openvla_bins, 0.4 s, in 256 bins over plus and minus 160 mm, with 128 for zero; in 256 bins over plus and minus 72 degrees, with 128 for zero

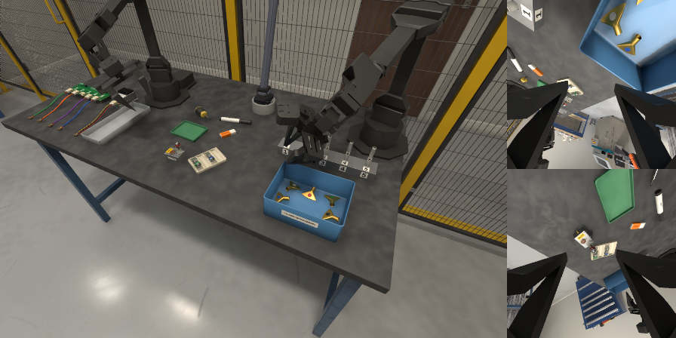R -357 -211 775, 48 71 51, 75 -63 18, 59. L 90 -44 644, -49 45 75, 1 86 -50, 56. Camera 575, -2 -71 -71

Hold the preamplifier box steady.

142 159 143 111 120 107 230 53 114 154 127 128 152 216
